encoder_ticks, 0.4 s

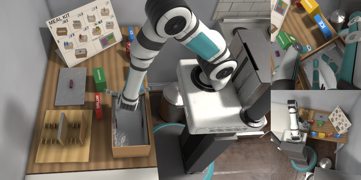R joints -14 36 135 -63 40 -17, 387 -66 146, -3 -60 -80, -2 80 -60, 38, tips 0 -27 147, 112 -36 129, 15 22 146, -16 22 146, -113 -37 129. Torso joints 892. Base. Camera 421 544 1112, -6 -56 -83, -100 6 3
1888,2459,3580,1336,2506,1856,38,0,-27,147,112,-36,129,15,22,146,-16,22,146,-113,-37,129,892,0,0,2048

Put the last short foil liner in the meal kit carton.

1961,2330,3628,1458,2424,1649,38,0,-27,147,112,-37,129,16,22,147,-16,23,147,-113,-37,129,892,0,0,2048
